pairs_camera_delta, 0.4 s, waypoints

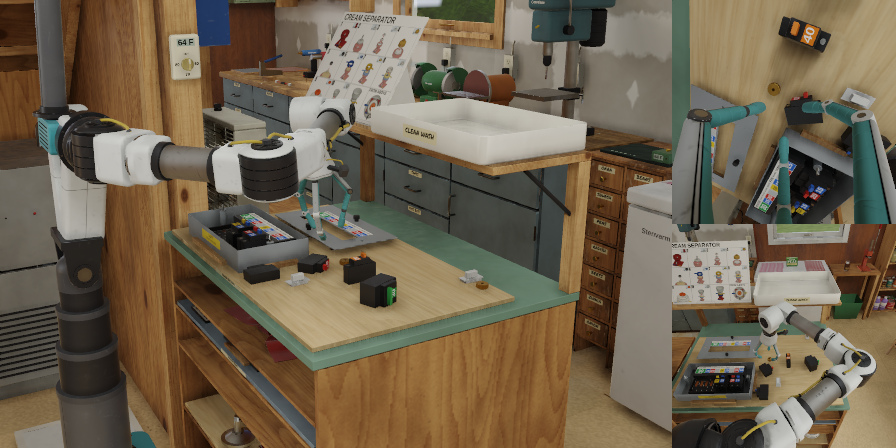R -24 9 1897, 13 85 50, -92 29 -26, 59, tips 0 -37 199, 31 18 199, -31 18 199. Base. Camera 1558, -1 -95 -30

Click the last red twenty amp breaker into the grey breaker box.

position x=+15 y=+13 z=-15 rotation rx=-8.0 ry=+37.0 rz=+23.3 grip=+1 thumb thumb_x=+0 thumb_y=+0 thumb_z=+0 index index_x=+0 index_y=+0 index_z=+0 middle middle_x=+0 middle_y=+0 middle_z=+0 | base forward=+0 left=+0 turn_left=+0.0
